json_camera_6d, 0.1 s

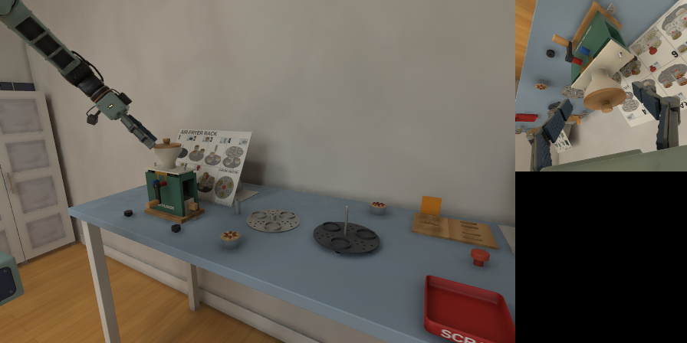R -349 -98 881, 62 68 38, -31 -23 92, 114. Base. Camera 373, -2 -97 -25
{"arm": {"position": [-0.349, -0.098, 0.881], "rotation": [-0.716, 0.695, -0.069, -0.314, -0.231, 0.921], "gripper": 0.114}, "base": [0.000, 0.000, 0.000]}

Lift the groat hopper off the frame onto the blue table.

{"arm": {"position": [-0.339, -0.087, 0.889], "rotation": [-0.718, 0.693, -0.063, -0.305, -0.232, 0.924], "gripper": 0.109}, "base": [0.000, 0.000, 0.000]}
